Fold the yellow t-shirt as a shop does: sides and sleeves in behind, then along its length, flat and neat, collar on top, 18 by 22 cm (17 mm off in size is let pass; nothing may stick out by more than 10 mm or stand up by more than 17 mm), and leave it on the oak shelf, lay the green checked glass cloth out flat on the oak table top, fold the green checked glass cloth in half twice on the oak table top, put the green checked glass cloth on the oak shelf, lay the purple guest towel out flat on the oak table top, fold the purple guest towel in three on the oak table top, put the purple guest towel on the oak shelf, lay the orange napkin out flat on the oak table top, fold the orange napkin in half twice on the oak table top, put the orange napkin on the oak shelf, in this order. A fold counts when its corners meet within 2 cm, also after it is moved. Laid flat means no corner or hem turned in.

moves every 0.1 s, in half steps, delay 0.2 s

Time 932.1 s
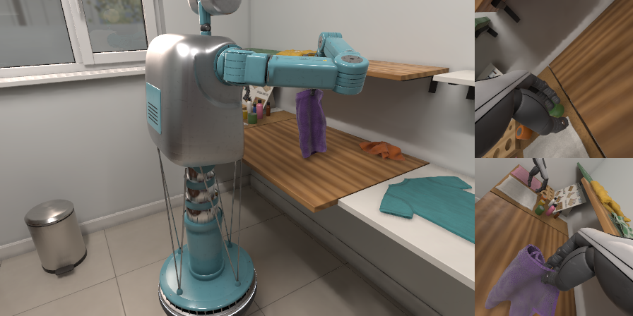C524 R571565558500600501487499599003t514529625i521547624m504548626e574533464 L501591648500600500413500450029t515475624i521431625m504431625e408530650

hold
R502494492500508500500
R503488486502518501500
R505486482503524499500
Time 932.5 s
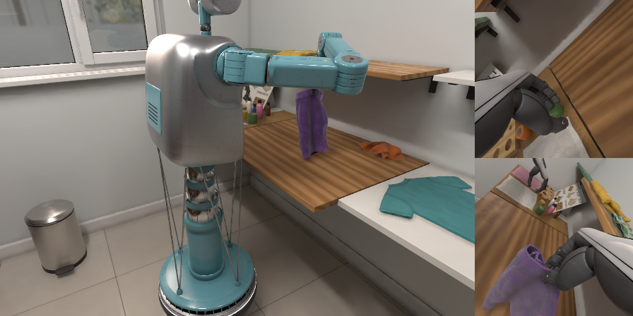C524 R571565558500600501487499599003t514529625i521547624m504548626e574534464 L501591648500600500413500450029t515475624i521431625m504431625e408530650

R505486482503524499500
R504486484502522501500
R504486484500522500500
R504486484500522500500
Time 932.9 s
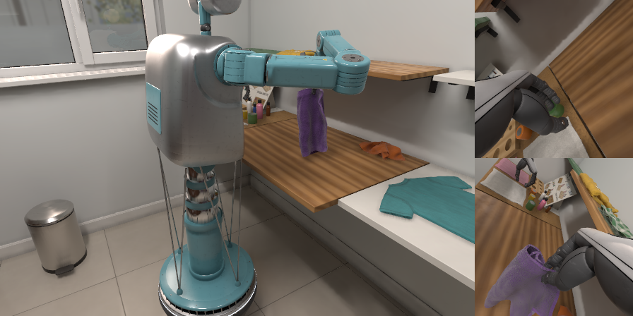C524 R572562554500600502502498600003t513529625i521547624m504548626e573532459 L501591648500600500413500450029t515475624i521431625m504431625e408530650

R505488482502522501500
R504488484503522499500
R504490489501524498500e496484486
R502492492500524500500
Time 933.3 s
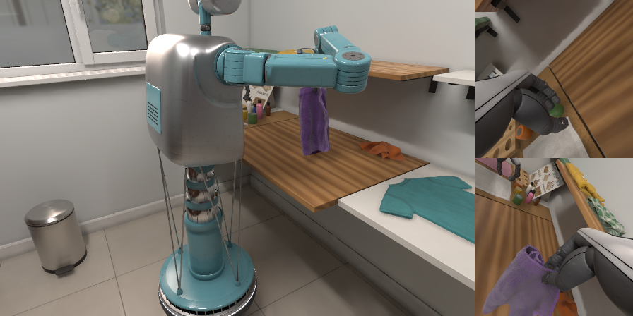C524 R573560551500600503518497598003t513529625i521546624m504548626e572531455 L501591648500600500413500450029t515475624i521431625m504431625e408530650

R500492496500522500500
R500494496501522498500
R499496497501522498500
R499496497501522498500
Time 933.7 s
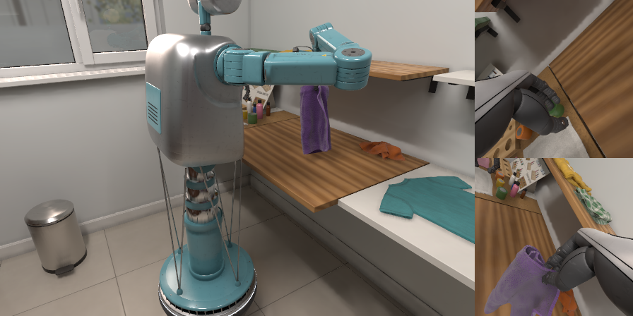C524 R573558549501600504535496594003t512529624i521546624m504548626e571528454 L501591648500600500413500450029t515475624i521431625m504431625e408530650

R499494497501522498500
R499494497500524500500
R499494497500524500500
R499494497501522498500
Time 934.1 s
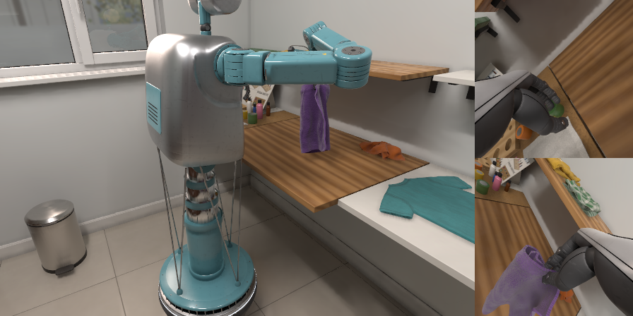C524 R573557548503600505550494586003t512529624i521546624m504548626e571527454 L501591648500600500413500450029t515475624i521431625m504431625e408530650

R499494497501522498500
R499496497503522499500
R501496498501522498500
R502494497501522498500
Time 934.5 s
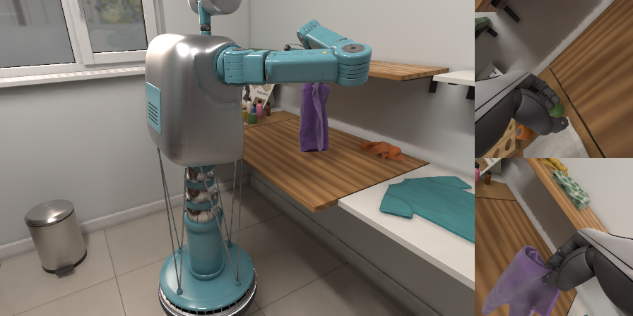C524 R573555548505600505564494577003t511529624i521546624m504548626e572526457 L501591648500600500413500450029t515475624i521431625m504431625e408530650

R499494497500524500500
R499496497500524500500
R499496497501522498500
R499494497501520498500
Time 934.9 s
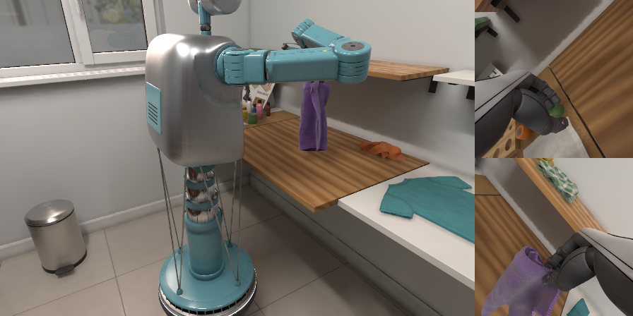C524 R574554547506600505576492565003t511529624i521546624m504548626e573525460 L501591648500600500413500450029t515475624i521431625m504431625e408530650

R501494498501518498500
R501498498500512500500
R500500500500506500500
hold
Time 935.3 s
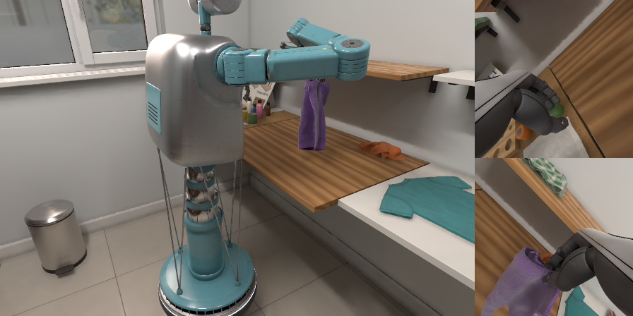C524 R574553546508600505585491552003t511529624i521546624m504548626e573523463 L501591648500600500413500450029t515475624i521431625m504431625e408530650

hold
hold
hold
hold
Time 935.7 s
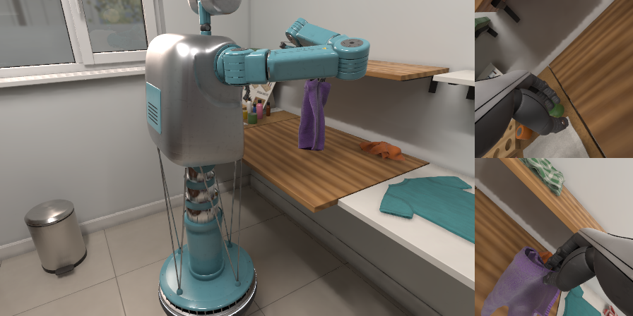C524 R574553546508600505586491550002t511529624i521546624m504548626e574523464 L501591648500600500413500450029t515475624i521431625m504431625e408530650

hold
hold
hold
hold
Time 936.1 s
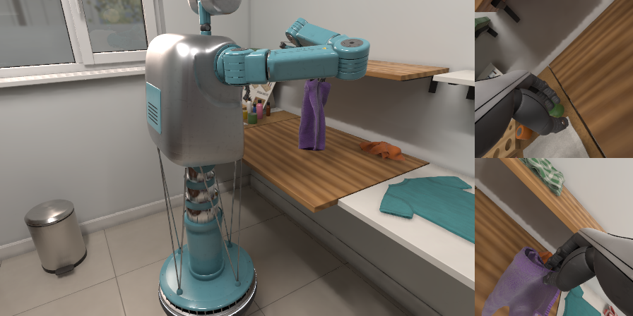C524 R574553546508600505586491550002t511529624i521546624m504548626e574523464 L501591648500600500413500450029t515475624i521431625m504431625e408530650

hold
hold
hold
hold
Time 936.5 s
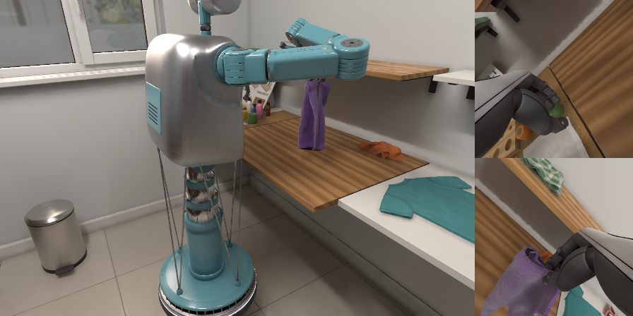C524 R574553546508600505586491550002t511529624i521546624m504548626e574523464 L501591648500600500413500450029t515475624i521431625m504431625e408530650

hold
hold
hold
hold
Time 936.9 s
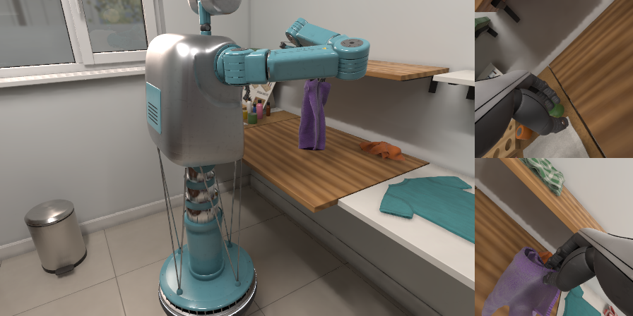C524 R574553546508600505586491550002t511529624i521546624m504548626e574523464 L501591648500600500413500450029t515475624i521431625m504431625e408530650

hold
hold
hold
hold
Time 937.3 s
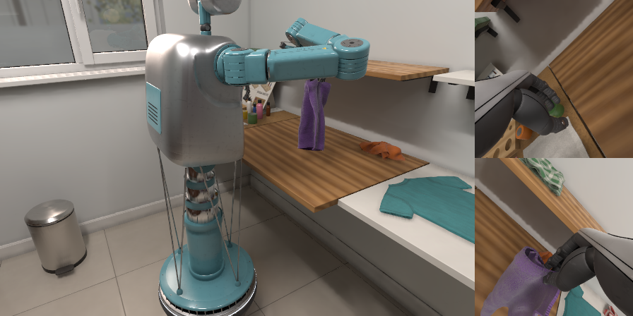C524 R574553546508600505586491550002t511529624i521546624m504548626e574523464 L501591648500600500413500450029t515475624i521431625m504431625e408530650

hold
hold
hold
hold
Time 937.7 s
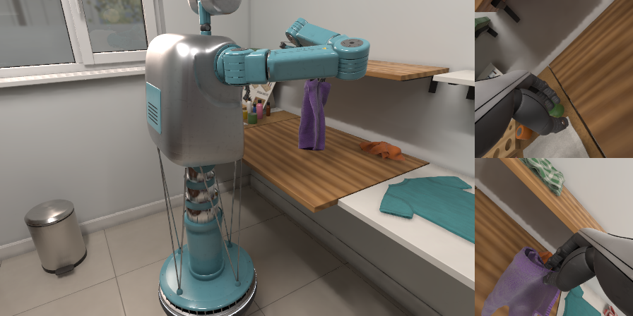C524 R574553546508600505586491550002t510529624i521546624m504549626e574523464 L501591648500600500413500450029t515475624i521431625m504431625e408530650

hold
R498496499 L500498500
R498488499e499496502 L500488500e498490499
R498476499e497494505 L500476500e498478499
R498464499e494490506 L500464500e498468499
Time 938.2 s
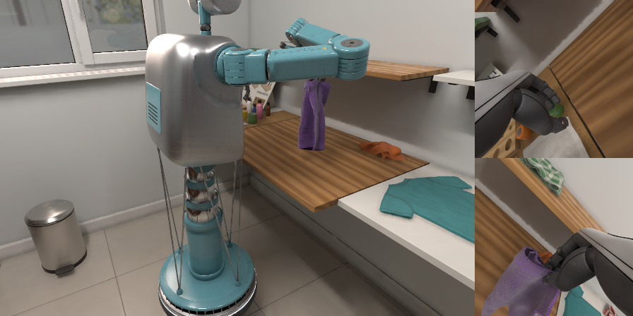C524 R574553546508600505586491550002t510529624i521546624m504549626e574523464 L501591648500600500413500450029t515475624i521431625m504431625e408530650

R498454499e493484508 L498454499e497464498
R500452500e493480508 L498452499e495464497
R500460500e493478505 L500460500500500500500e497466498
R500462500e494476503 L500464500e499468497
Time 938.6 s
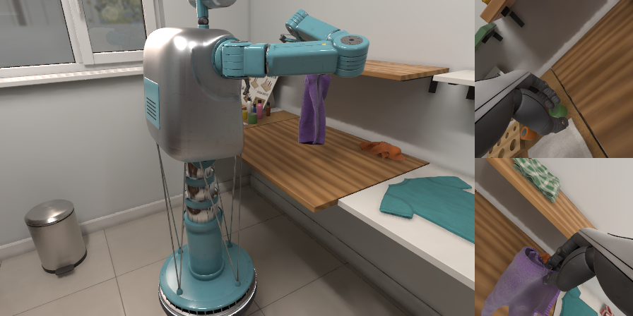C524 R573545546508600505586491550002t510529624i521546624m504549626e573521465 L501583648500600500413500450029t515475624i521431625m504431625e408524649

R500464500e494476503 L500466500e499470497
R500468500e495478501 L500468500e499472497
R500468500e495478501 L500468500e499472497
R500468500e495476501 L500470500e499472497
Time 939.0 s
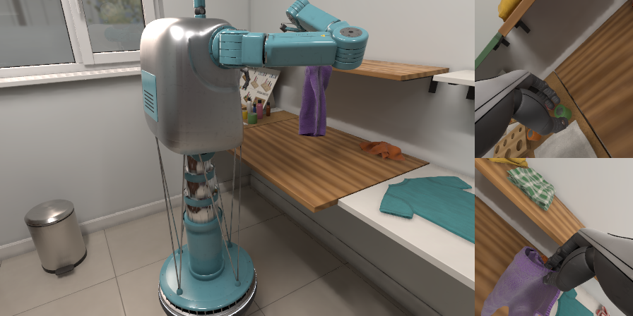C524 R573537546508600505586491550002t510529624i521546624m504549626e571516466 L501574648500600500413500450029t515475624i521431625m504431625e407517649

R500468500e495476501 L500468500e499472497
R500470500e495476501 L500468500e499472497
R502468501e495476501 L500468500e499470497
R502464501e494474503 L500464500e499468497
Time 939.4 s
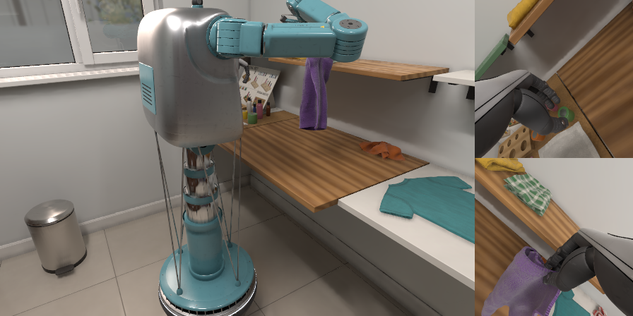C524 R573530546508600505586491550002t510529624i521546624m504549626e570511466 L501568648500600500413500450029t515475624i521431625m504431625e407511649

R500462500e494472503 L500462500e499466497
R500460500e494472503 L500460500e501464498
R500458500e494470506 L502458501e501464498
R500460500e494472506 L502462501e501466498
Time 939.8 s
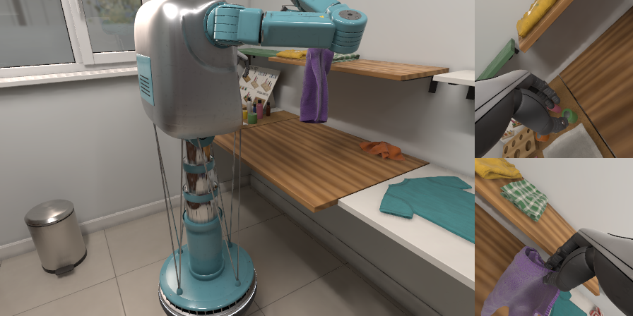C524 R573522546508600505586491550002t510529624i521546624m504549626e569505467 L501560648500600500413500450029t515475624i521431625m504431625e407504648

R500462500e494476506 L500462500e499468497
R502466501e494480506 L500466500e499468497
R500476500e493486505 L500476500e501472498
Re494500506 L500488500
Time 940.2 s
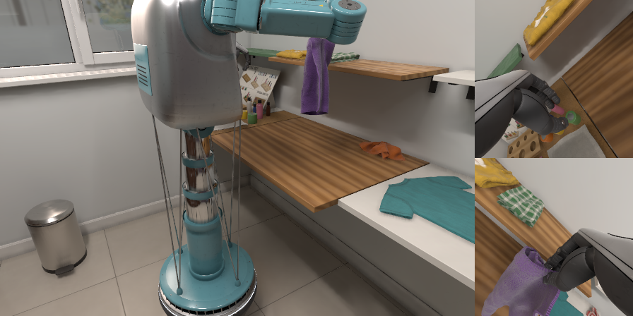C524 R573514546508600505586491550002t510529624i521546624m504549626e568499468 L501551648500600500413500450029t515475624i521431625m504431625e407497648

R500498500
hold
hold
hold
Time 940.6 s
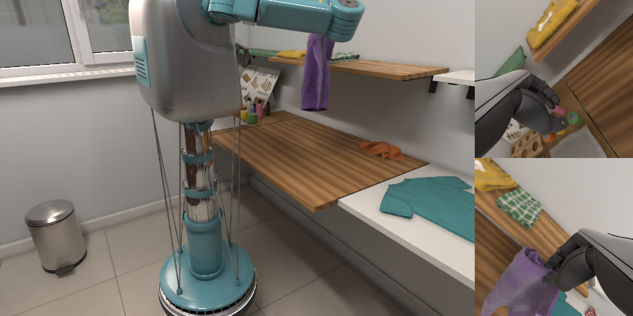C524 R573511546508600504586491550002t510529624i521546624m504549626e566499469 L501548648500600500413500450029t515475624i521431625m504431625e407493648

R500498500
hold
hold
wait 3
B505500500
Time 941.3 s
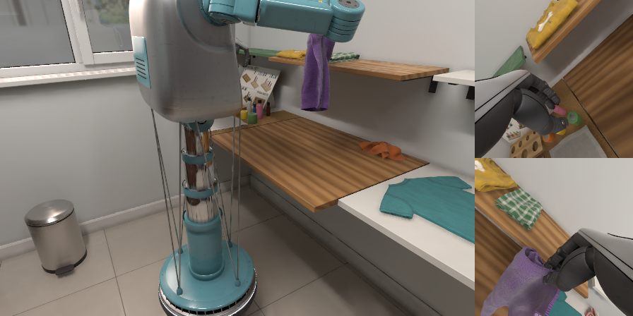C524 R574511546508600505586491550002t510529624i521546624m504549626e566498469 L501548648500600500413500450029t515475624i521431625m504431625e407493648

B518500500
L503502502 B530500500
B534499500
B527499500
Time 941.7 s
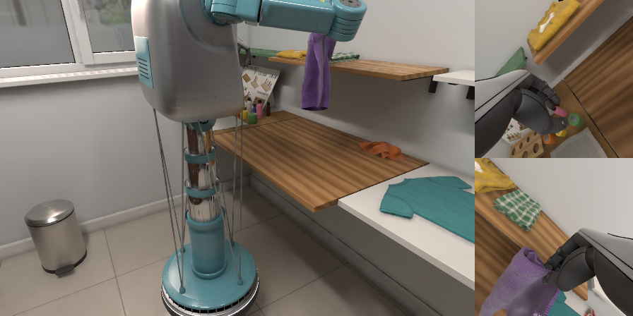C524 R577510548508600505586490550002t510529624i521546624m504549627e569498470 L504548650501600500413501450029t515475624i521431625m504431625e410493649

B512500501
hold
hold
hold
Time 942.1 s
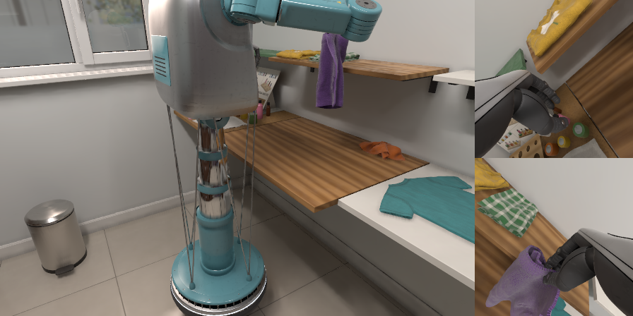C524 R587511554507600504586491550002t510529624i521546624m504549626e579498476 L514549656500600500413500450029t515475624i521431625m504431625e420493655

hold
hold
hold
hold
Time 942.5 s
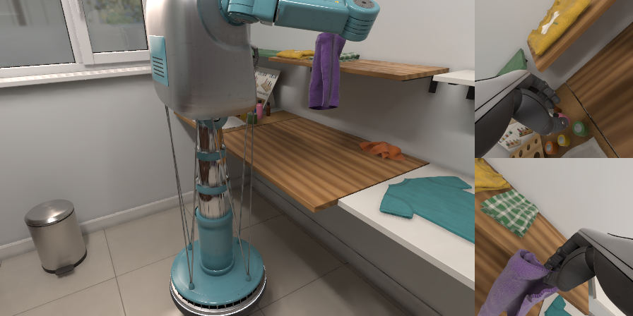C524 R586511553508600505586491550002t510529624i521546624m504549627e579498476 L513548655500600500413500450029t515475624i521431625m504431625e419493654

hold
hold
hold
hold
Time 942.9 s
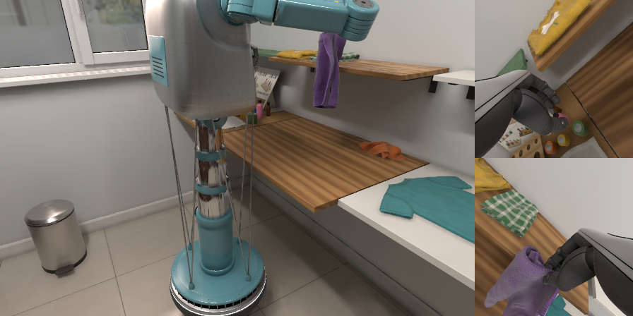C524 R586511553508600505586491550002t510529624i521546624m504549627e579498476 L513548655500600500413500450029t515475624i521431625m504431625e419493654

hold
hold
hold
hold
